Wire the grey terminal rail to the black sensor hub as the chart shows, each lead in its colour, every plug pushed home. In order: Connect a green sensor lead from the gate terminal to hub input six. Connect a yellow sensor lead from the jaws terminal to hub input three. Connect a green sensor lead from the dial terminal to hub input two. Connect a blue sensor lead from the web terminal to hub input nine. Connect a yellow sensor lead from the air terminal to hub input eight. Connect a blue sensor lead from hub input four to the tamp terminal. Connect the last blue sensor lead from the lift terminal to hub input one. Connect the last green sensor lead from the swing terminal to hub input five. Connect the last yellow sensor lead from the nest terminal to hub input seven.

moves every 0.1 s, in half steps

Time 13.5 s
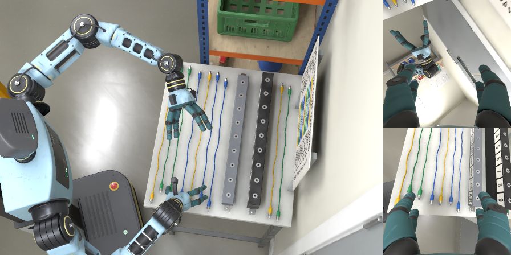C570 R475923340523584548597476495112t519434631i519566631m481566631r481434631e408911272 L482862377528528408585448510112t519566631i519434631m481434631r481566631e397846460

L584506506412436559500e506600498
L564514520431450548500
L540514521455468533500
L518510511476482515500
hold
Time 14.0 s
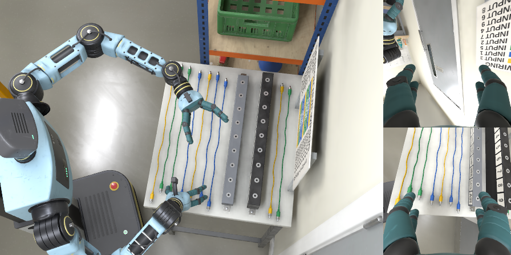C570 R475923340523584549597476495112t519434631i519566631m481566631r481434631e408911272 L495864380550503413586486549112t519566631i519434631m481434631r481566631e397861460

L498500501
hold
L497498500500500500500
hold
L499496496497498502500
L503490490489494505500
L509482481475488510500
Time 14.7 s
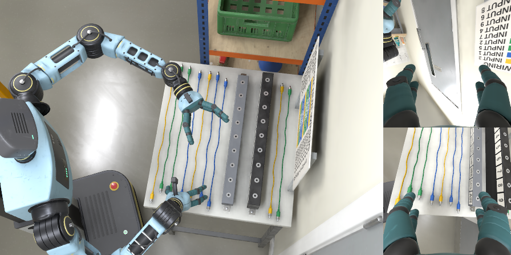C570 R475923340523584549597476495112t519434631i519566631m481566631r481434631e408911272 L495863379552501414585489551112t519566631i519434631m481434631r481566631e397862460

L516474478460478517500
L525468480446470527500
L527468490434462538500
L531476512420454550500
L529494540410448563500
